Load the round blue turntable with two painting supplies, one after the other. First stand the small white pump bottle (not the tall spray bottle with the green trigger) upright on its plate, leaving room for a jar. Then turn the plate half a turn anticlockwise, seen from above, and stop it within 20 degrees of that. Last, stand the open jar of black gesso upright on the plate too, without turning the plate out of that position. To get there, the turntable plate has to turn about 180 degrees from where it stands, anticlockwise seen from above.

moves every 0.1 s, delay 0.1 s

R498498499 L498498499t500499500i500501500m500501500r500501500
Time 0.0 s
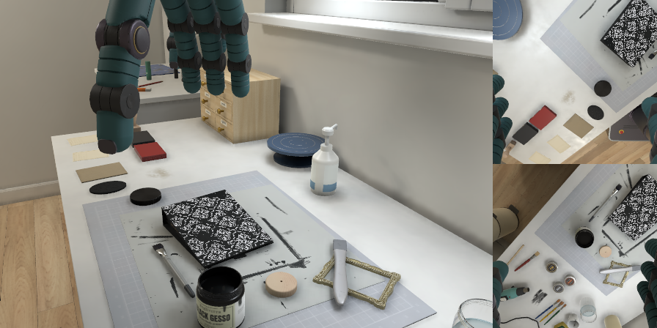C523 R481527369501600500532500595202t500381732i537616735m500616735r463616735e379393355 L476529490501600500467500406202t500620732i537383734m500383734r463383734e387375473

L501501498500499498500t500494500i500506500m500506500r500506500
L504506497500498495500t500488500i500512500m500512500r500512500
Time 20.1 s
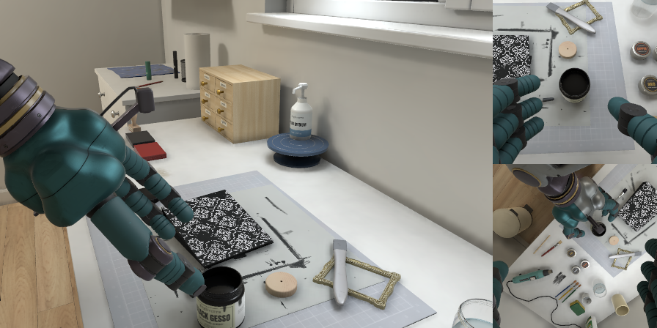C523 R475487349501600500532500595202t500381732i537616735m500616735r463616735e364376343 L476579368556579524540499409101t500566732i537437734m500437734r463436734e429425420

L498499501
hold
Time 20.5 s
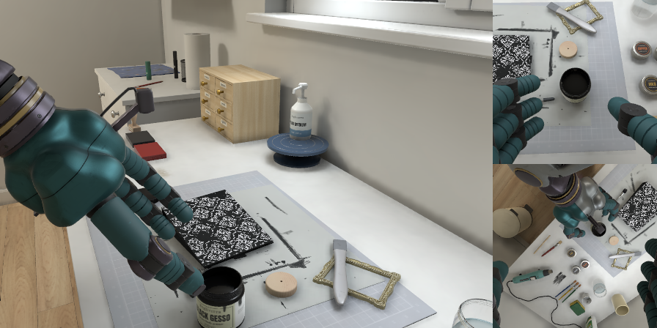C523 R474487349501600500532500595202t500381732i537616735m500616735r463616735e364376343 L476579368556579524540499409101t500566732i537437734m500437734r463436734e429426420

L502502500
L506509501
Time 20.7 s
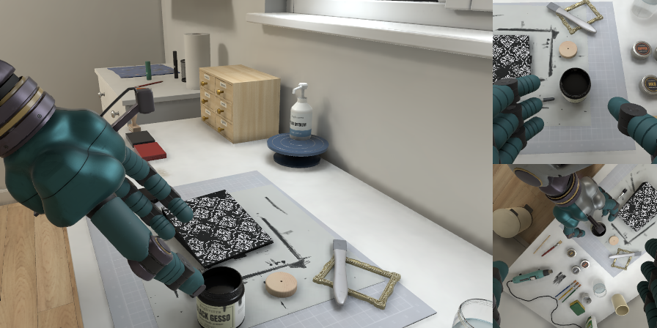C523 R474487349501600500532500595202t500381732i537616735m500616735r463616735e364376343 L476579368556579524540499409101t500566732i537437734m500437734r463436734e429426420

L512518503501500500500
L517526505
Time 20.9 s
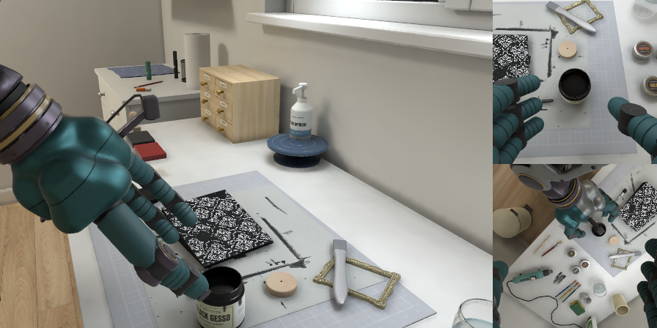C523 R474487349501600500532500595202t500381732i537616735m500616735r463616735e364376343 L478582368556579524541499409101t500566732i537437734m500437734r463436734e429427420

L520531506t500495500i500505500m500505500r500505500
L520530506
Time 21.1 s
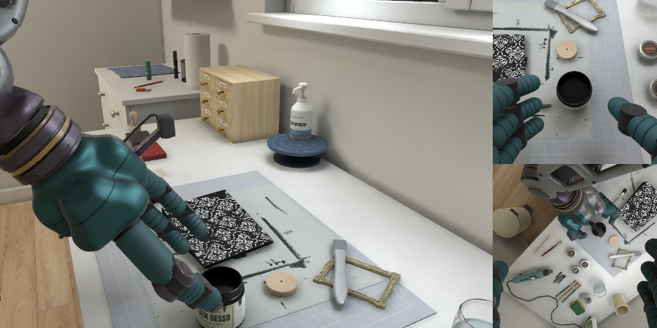C523 R474487349501600500532500595202t500381732i537616735m500616735r463616735e364376343 L483588370556579526541501409101t500566732i537437734m500437734r463436734e431432419

L518526507t500490500i500510500m500510500r500510500
L514520506t500488500i500512500m500512500r500512500
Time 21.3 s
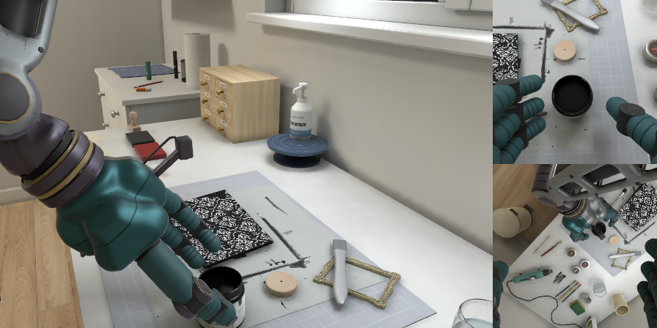C523 R474487349501600500532500595202t500381732i537616735m500616735r463616735e364376343 L487595371556579526541501409094t500563732i537441734m500441734r463440734e432438418

L509513504t500488500i500512500m500512500r500512500
L504505502t500488500i500512500m500512500r500512500e503511504
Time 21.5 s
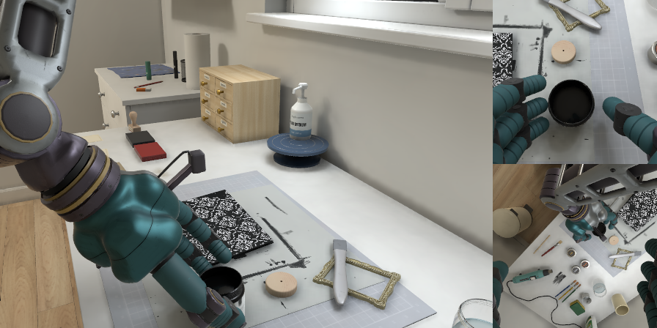C523 R474487349501600500532500595202t500381732i537616735m500616735r463616735e364376343 L490599372556579526541501409080t500556732i537448734m500447734r463447735e433442418

L501500501t500488500i500512500m500498500r500512500
L500499500500500500500t500499500i500499500m500500499r500500499
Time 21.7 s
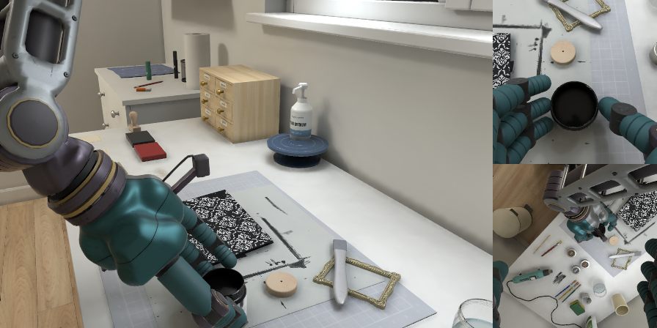C523 R474486349501600500532500595202t500381732i537616735m500616735r463616735e364376343 L491600373556579525541500409069t500550732i537454734m500453735r463454735e434444419

Lt500494498i500500499m500504499r500500499
L499499500t500488496i500503498m500513498r500503498
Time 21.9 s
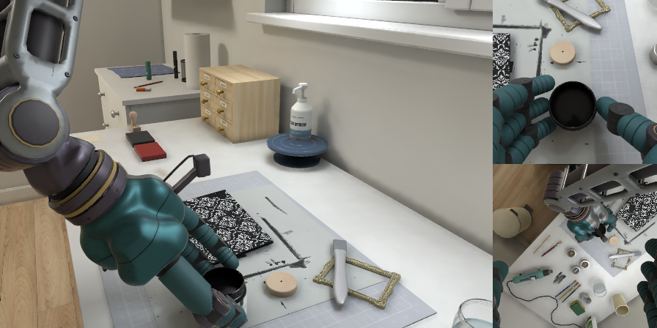C523 R474487349501600500532500595202t500381732i537616735m500616735r463616735e364376343 L491601373556579526541501409070t500548732i537455734m500450734r463456734e434444419

Lt500481495i500509498m500515498r500508499
Lr500508499
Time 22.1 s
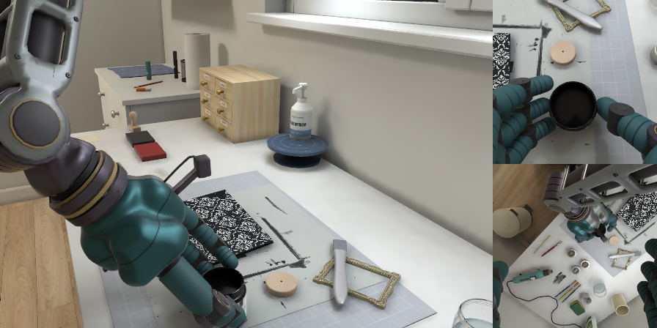C523 R474487349501600500532500595202t500381732i537616735m500616735r463616735e364376343 L491601373556579526541501409067t500546731i537458733m500451734r463458733e434444419

Lt500480495i500508499m500519497r500509499
Li500506499m500521496r500509498
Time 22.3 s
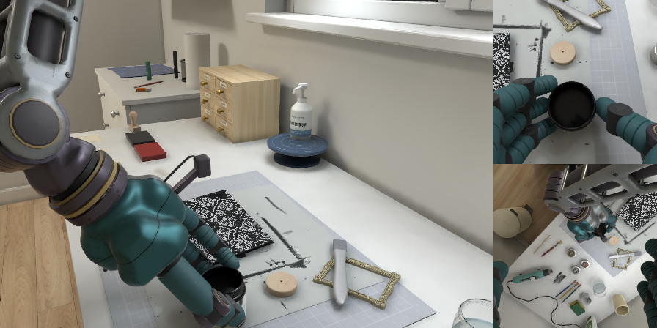C523 R474487349501600500532500595202t500381732i537616735m500616735r463616735e364376343 L491601373556579526541501409066t500544731i537463732m500450735r463460733e434444419

L499498500t500480495m500522496r500510498
L499490500
L499480501
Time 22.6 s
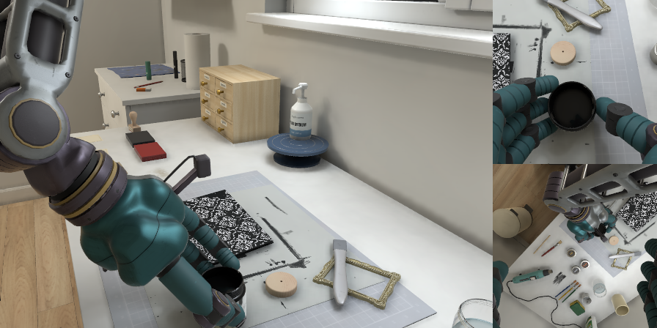C523 R474487349501600500532500595202t500381732i537616735m500616735r463616735e364376343 L491601373556579526541501409066t500544731i537464732m500450735r463461733e434444419

L501466505
L502456513500498500500
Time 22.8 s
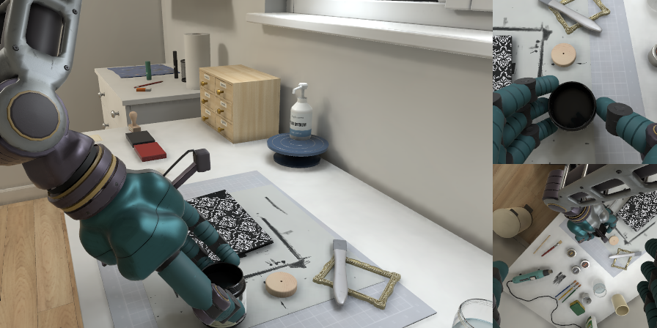C523 R474487349500600500532500595202t500381732i537616735m500616735r463616735e364376343 L491596373556579525541500409066t500544731i537465732m500451735r463461733e433438421

L506459526500496500500
L509470538500494500500
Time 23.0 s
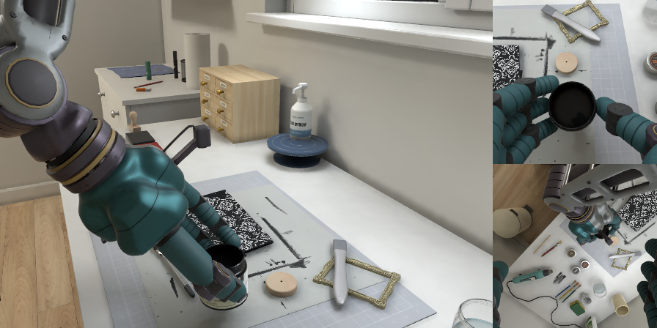C523 R474487349500600500532500595202t500381732i537616735m500616735r463616735e364376343 L492589375556579525541500409066t500544731i537465732m500451735r463461733e432434423

L512484547501492500500e499490529
L513493549501492500500
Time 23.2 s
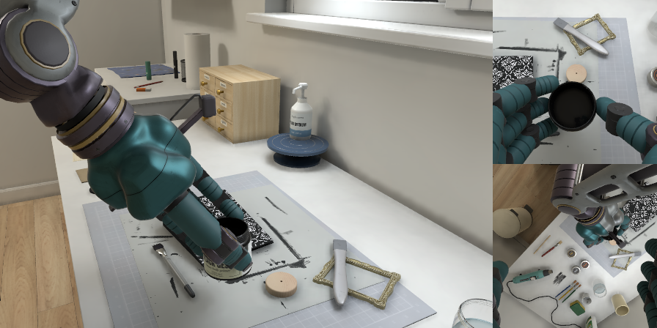C523 R474486349500600500532500595202t500381732i537616735m500616735r463616735e364376343 L493582383555579527545500411066t500544731i537465732m500451735r463461733e431428429

L513497551501492500500
L512497551501493500500
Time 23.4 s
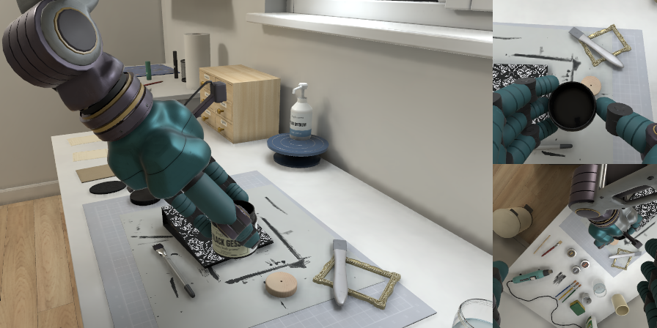C523 R474487349500600500532500595202t500381732i537616735m500616735r463616735e364376343 L497581397553579531551500414066t500544731i537465732m500451735r463461733e430426438

L511496550500493500500
L511496550500493499500
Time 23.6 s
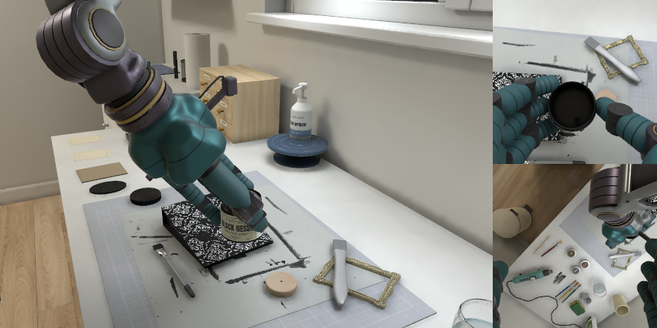C523 R475487349500600500532500595202t500381732i537616735m500616735r463616735e364376343 L500581408551579534555500416066t500544731i537465732m500451735r463461733e430424444

L511497551501492499500e499503524
L512497550501492500500
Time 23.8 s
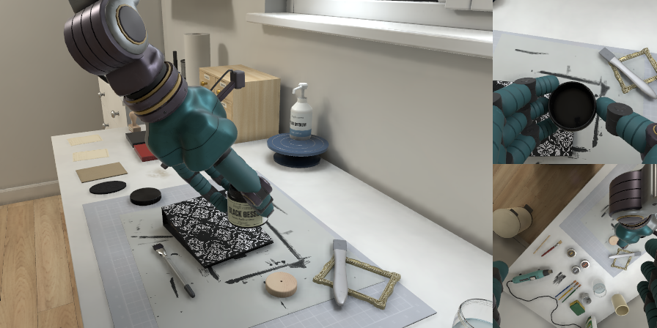C523 R474487349501600500532500595202t500381732i537616735m500616735r463616735e364376343 L502581416550579535558500419066t500544731i537465732m500451735r463461733e429424447

L512498550501493500500
L512497550501493499500
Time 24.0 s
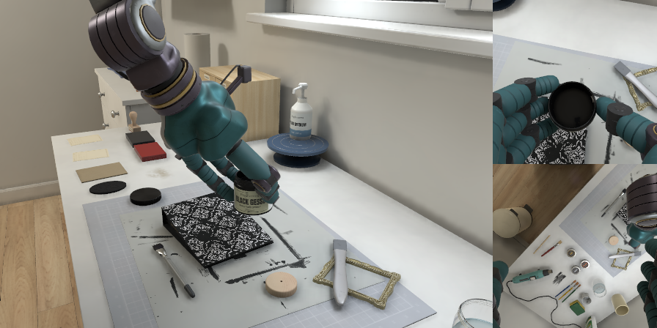C523 R474487350501600500532500595202t500381732i537616735m500616735r463616735e364376343 L505581430547579539564500423066t500544731i537465732m500451735r463461733e428424455

L511496550500493499500
L511496549500493499500
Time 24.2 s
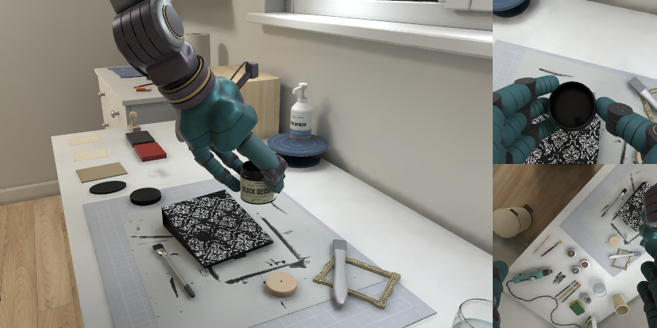C523 R474487350501600500532500595202t500381732i537616735m500616735r463616735e364376343 L507582438545579541567500426066t500544731i537465732m500451735r463461733e428424457

L511497550501493500500
L511497550501493500500e498508521
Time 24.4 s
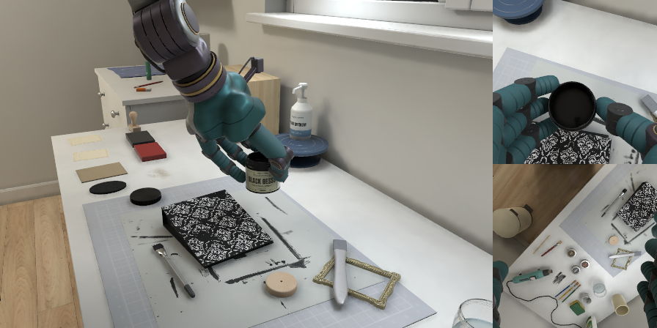C523 R474486350501600500532500595202t500381732i537616735m500616735r463616735e364376343 L511581452543579544572500430066t500544731i537465732m500451735r463461733e427424463

L512496550500493499500
L512496551500493499500
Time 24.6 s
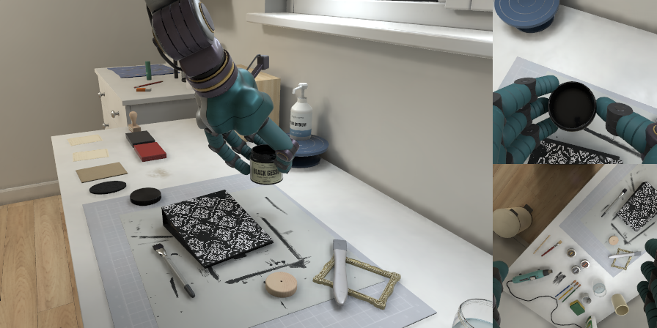C523 R474487349501600500532500595202t500381732i537616735m500616735r463616735e364376343 L513581460540579546575501433066t500544731i537465732m500451735r463461733e426424466

L512496551500493499500
L511496549501494499500
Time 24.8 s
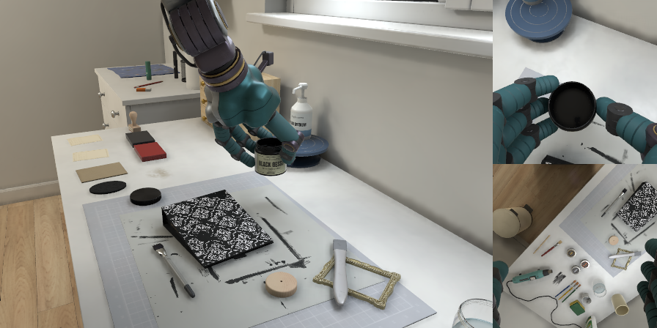C523 R474487350501600500532500595202t500381732i537616735m500616735r463616735e364376343 L516581474537579548579500439066t500544731i537465732m500451735r463461733e425426472

L511496549501494499500
L511497550501493499500
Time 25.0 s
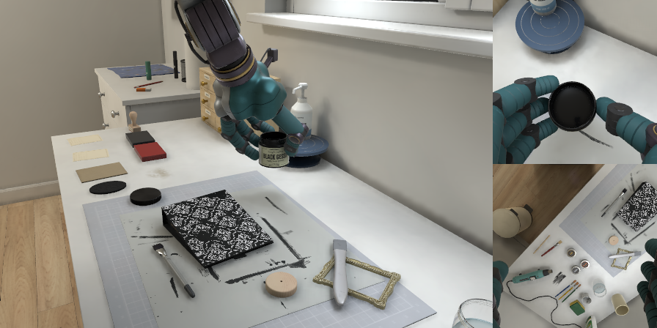C523 R474487350501600500532500595202t500381732i537616735m500616735r463616735e364376342 L519581484535579550582501442066t500544731i537465732m500451735r463461733e424427476

L512497550500493499500
L512497549500494498500
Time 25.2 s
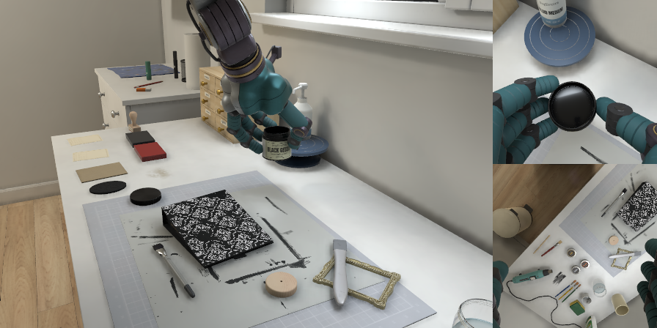C523 R474487349501600500532500595202t500381732i537616735m500616735r463616735e364376342 L521581496532579552585501447066t500544731i537465732m500451735r463461733e424429479

L512498546501495498500
L511501543501496499500e501523515
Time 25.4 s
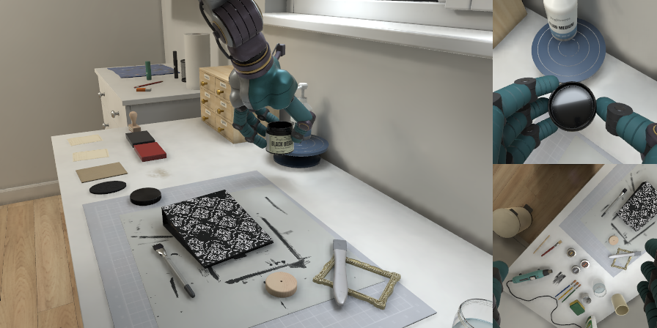C523 R474487350501600500532500595202t500381732i537616735m500616735r463616735e364376342 L524581506529579553587500451066t500544731i537465732m500451735r463461733e424432482

L512503539501497499500e501525514
L512504538e502524511
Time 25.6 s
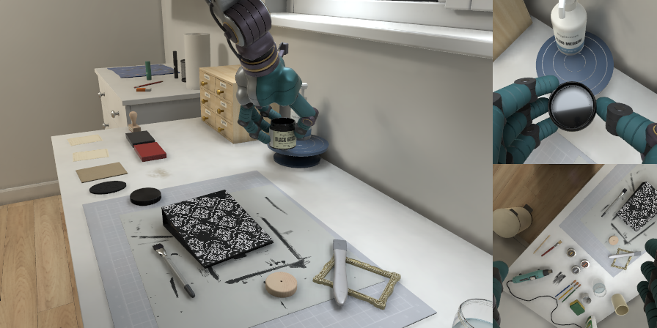C523 R474487349501600500532500595202t500381732i537616735m500616735r463616735e363376342 L526582513528580554589501454066t500544731i537465732m500451735r463461733e424435484

L510505529500500498500
L507503522
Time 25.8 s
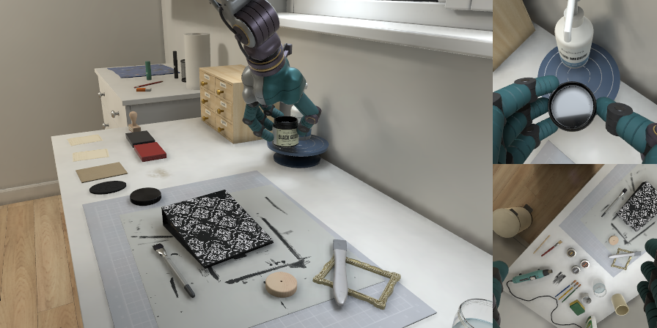C523 R474487350501600500532500595202t500381732i537616735m500616735r463616735e363376342 L530584523526580555589501455066t500544731i537465732m500451735r463461733e424441488

L503500510
L500498502
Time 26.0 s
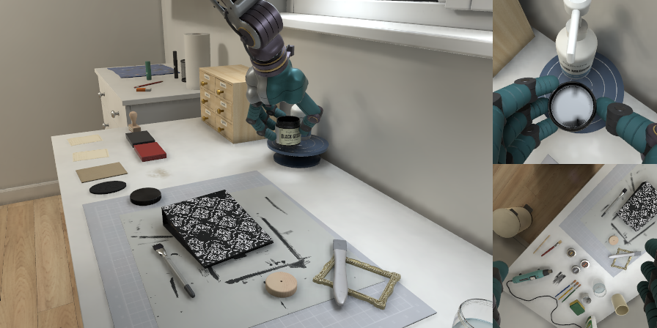C523 R474487350501600500532500595202t500381732i537616735m500616735r463616735e363376342 L531585527526580554590501455066t500544731i537465732m500451735r463461733e424442489

hold
L499496498501500499500
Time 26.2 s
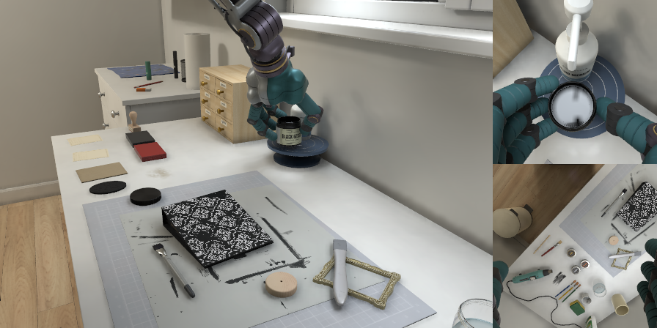C523 R474487350501600500532500595202t500381732i537616735m500616735r463616735e363376342 L532586528527580554589500455066t500544731i537465732m500451735r463461733e424442489

L499497498
L498498498
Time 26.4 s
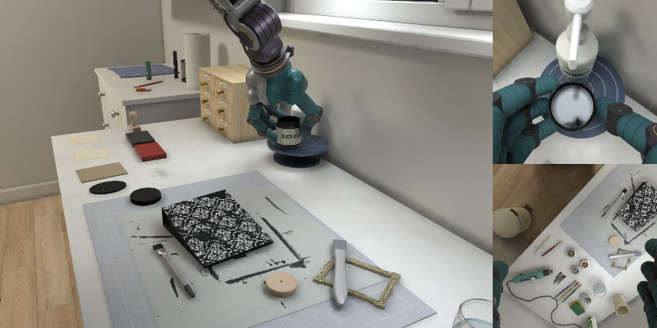C523 R474487349501600500532500595202t500381732i537616735m500616735r463616735e364376342 L532586528528579555589500455066t500544731i537465732m500451735r463461733e424442489

L497500498501500500500
L497500498
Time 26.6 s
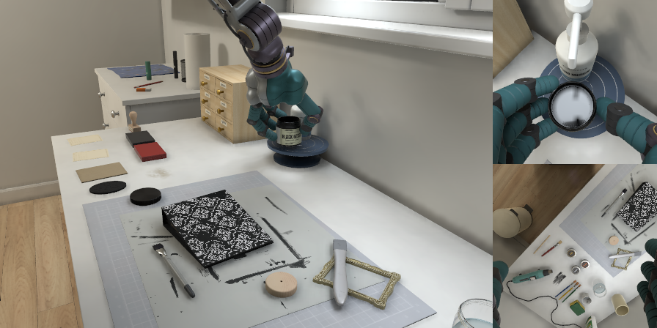C523 R474487349500600500532500595202t500381732i537616735m500616735r463616735e364376342 L531586528528579555589500455066t500544731i537465732m500451735r463461733e424442489

L497500497
L498500498501500499500
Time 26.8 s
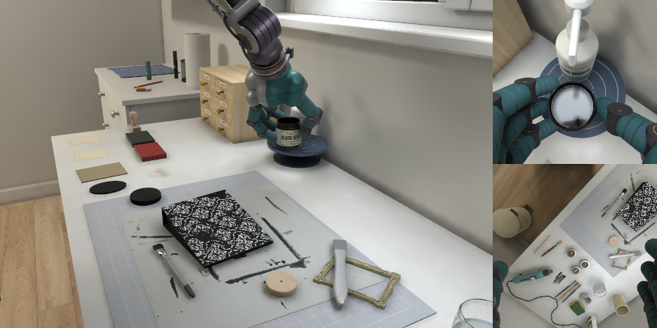C523 R474487349501600500532500595202t500381732i537616735m500616735r463616735e364376342 L531587528528579555589500455066t500544731i537465732m500451735r463461733e424443488

L499501498
L498502499
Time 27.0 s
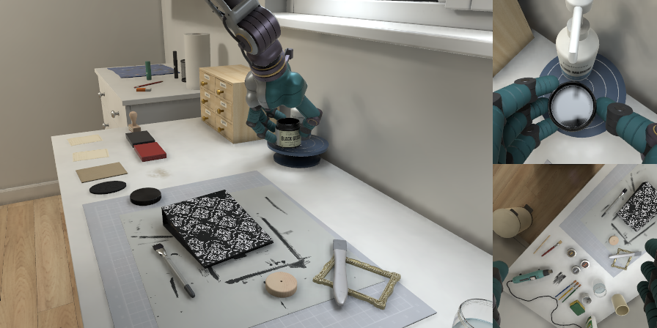C523 R474487349501600500532500595202t500381732i537616735m500616735r463616735e364376342 L531587527528578556589500455066t500544731i537465732m500451735r463461733e424443488

L498502499
L498497499
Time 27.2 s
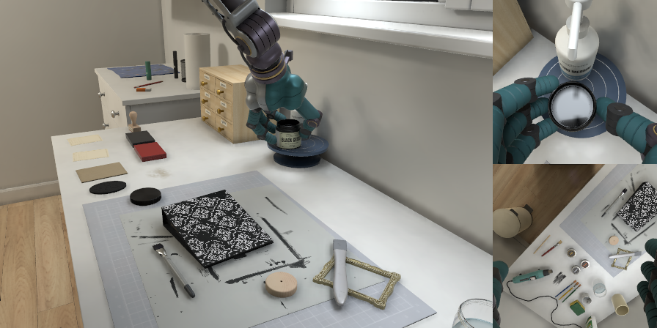C523 R474487349501600500532500595202t500381732i537616735m500616735r463616735e364376342 L531588527528578556589500455066t500544731i537465732m500451735r463461733e425444487

hold
hold
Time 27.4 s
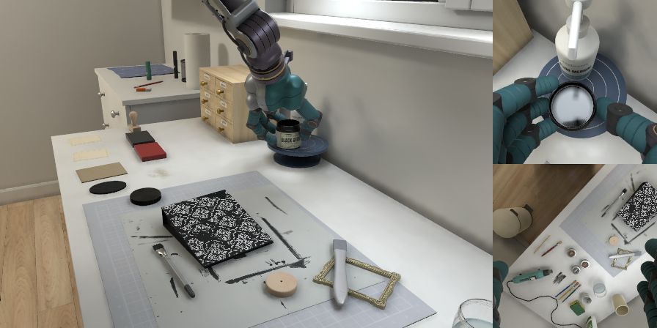C523 R474487349501600500532500595202t500381732i537616735m500616735r463616735e364376342 L531588527528578556589500455066t500544731i537465732m500451735r463461733e425444487

hold
hold
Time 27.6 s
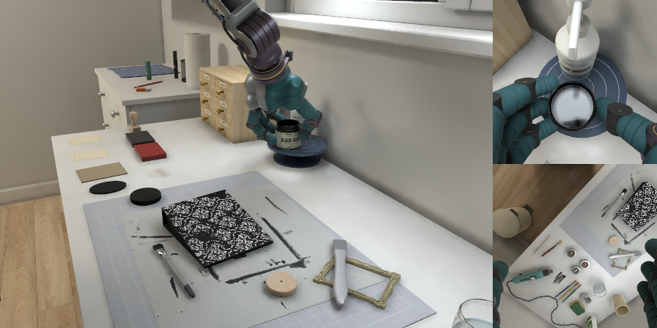C523 R474487349501600500532500595202t500381732i537616735m500616735r463616735e364376342 L531588527528578556589500455066t500544731i537465732m500451735r463461733e425444487

hold
L499497499500500500500t500481496i500503500m500520496
Lt500491498i500502500m500510498r500504499
L499496500t500500499i500500499m500500501r500499500
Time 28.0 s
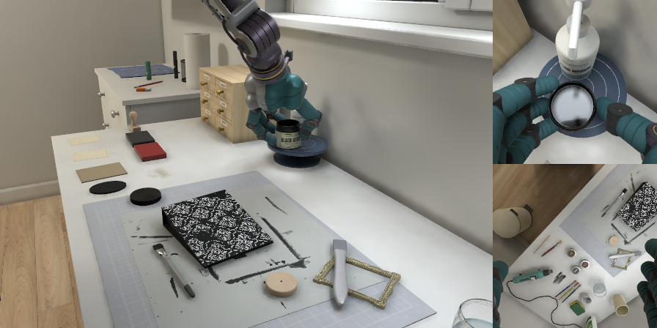C523 R474487349501600500532500595202t500381732i537616735m500616735r463616735e364376342 L531588527528578556589500455066t500545731i537465733m500451735r463461733e425444487

Lt500501500i500499500m500499500
Lt500501500i500498500m500498500r500498500
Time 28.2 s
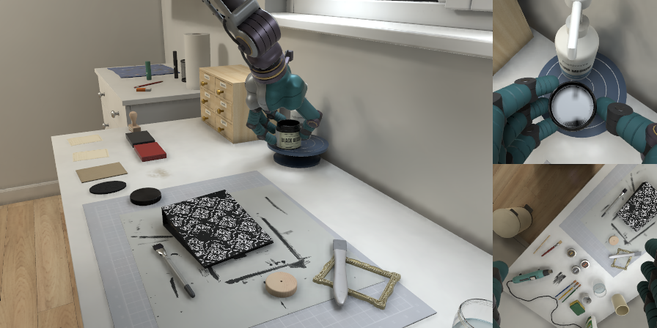C523 R474487349501600500532500595202t500381732i537616735m500616735r463616735e364376342 L531588527528578556589500455068t500546731i537464732m500450735r463461733e424444488

L498497499t500501500i500497500m500498499r500498500
Lt500503500i500496500m500497500r500496500
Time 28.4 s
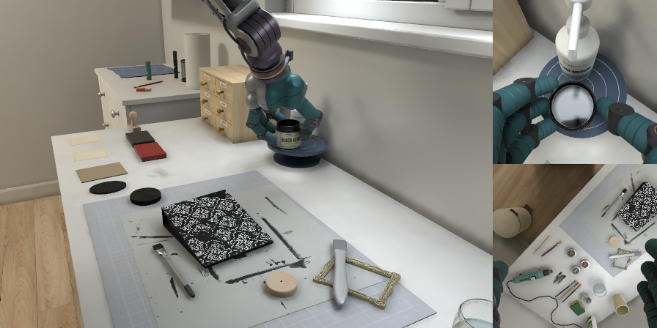C523 R474487349501600500532500595202t500381732i537616735m500616735r463616735e364376342 L531588527528578556589500455070t500547731i537464733m500449735r463460733e424444488

Lt500510500i500485501m500492500r500488501
Lt500515500i500480501m500487500r500482501
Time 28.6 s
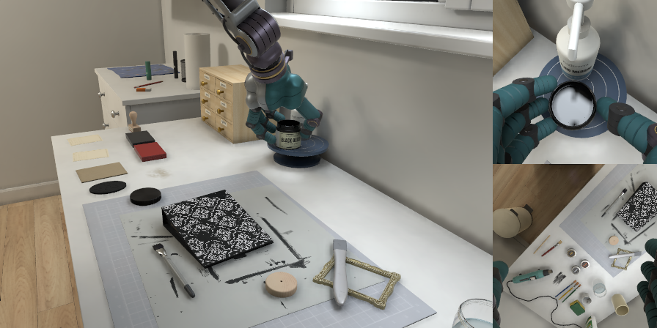C523 R474487349501600500532500595202t500381732i537616735m500616735r463616735e364376342 L531588527528578556589500455072t500548731i537462733m500448735r463459733e424443488

Lt500505501i500491502m500498500r500493501
Lt500504500i500494501m500498499r500495500
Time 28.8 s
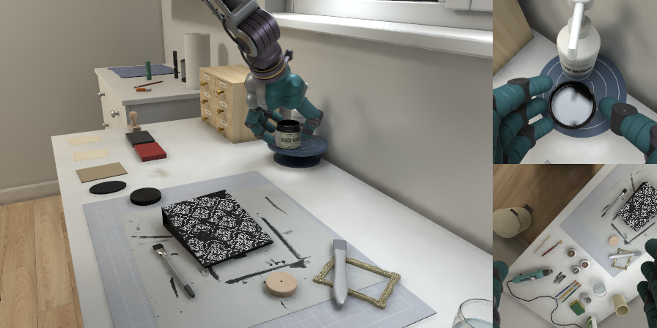C523 R474487349501600500532500595202t500381732i537616735m500616735r463616735e364376342 L531588527528578556589500455084t500554731i537451734m500442735r463450734e424443488

L498495497t500503500i500495500m500498499r500496500
L496489493t500510500i500489500m500490500r500489500
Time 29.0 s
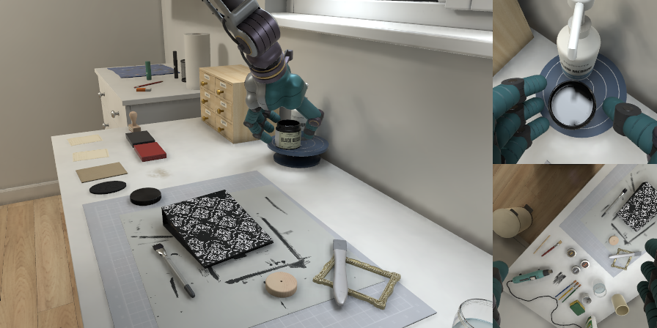C523 R474487349501600500532500595202t500381732i537616735m500616735r463616735e364376342 L531588527528578556589500455088t500557732i537447734m500441735r463446735e424443488

L493480487t500515500i500484500m500485500r500485500
L490470482m500489500
